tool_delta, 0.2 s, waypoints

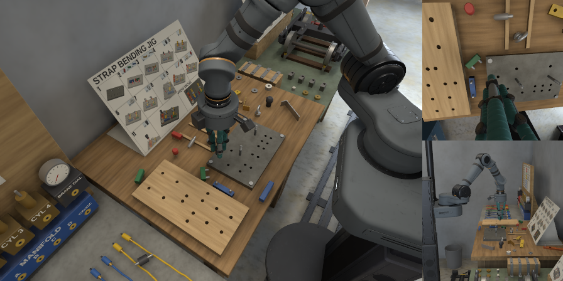R 11 632 483, 2 100 0, -11 0 99, 20. Base. Camera 741, -1 77 63, 100 2 0

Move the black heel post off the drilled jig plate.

R599466497500502499491 B500500500
